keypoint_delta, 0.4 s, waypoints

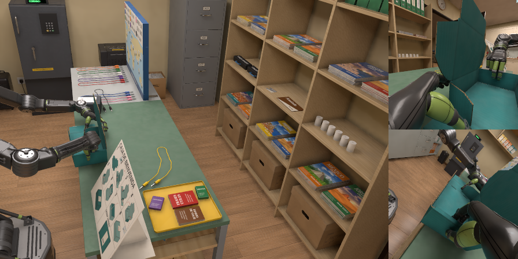R -458 1001 1306, -3 99 10, -40 -11 91, 4, tips 19 39 124, 22 58 124, 3 58 121, -10 37 59, -21 36 56. L -498 1011 1564, 18 60 -78, -88 45 14, 96, tips 21 14 122, 21 -106 124, 4 -106 125, -12 -107 121, -28 -103 103. Base. Camera 1899, 4 52 85, 100 -7 0

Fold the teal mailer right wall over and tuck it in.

R500501500498499505502500497t502526488i499488495m501489494r500500501l501500500 L498510499501501500501500501t491504498i500500500m500501500r500499500l500499499 B500500500
